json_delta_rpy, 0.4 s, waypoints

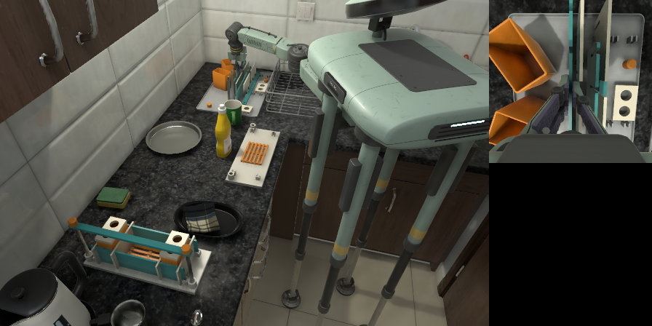R 940 232 73, 28 -14 -95, -45 -89 0, 4. Base. Camera -719 579 907, 74 -17 -65, -22 -98 0

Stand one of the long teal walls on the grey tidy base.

{"arm": {"position": {"x": -1.0, "y": 0.2, "z": 7.0}, "rotation": {"roll": -0.1, "pitch": -0.3, "yaw": 0.0}, "grip": 0.00}}
